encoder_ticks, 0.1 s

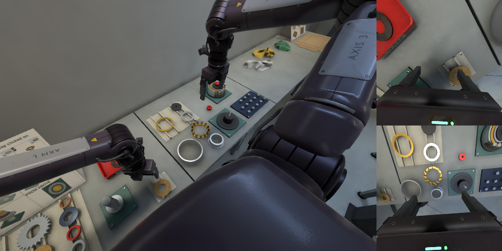R joints -12 125 2 104 -69 30 114, 416 -463 281, 0 0 -100, 0 -100 0, 110. L joints 92 3 -114 96 -67 -1 140, 380 -43 74, 1 0 -100, -68 -73 -1, 90. Torso joints 831. Base. Camera 112 -53 674, 46 -41 -79, -66 -75 0
1913,3469,2068,3227,1263,2390,3342,110,3093,2080,756,3145,1291,2033,3643,90,831,0,0,2048

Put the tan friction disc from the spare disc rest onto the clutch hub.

1912,3469,2069,3227,1263,2390,3342,110,3057,2042,759,3181,1285,1986,3700,90,831,0,0,2048
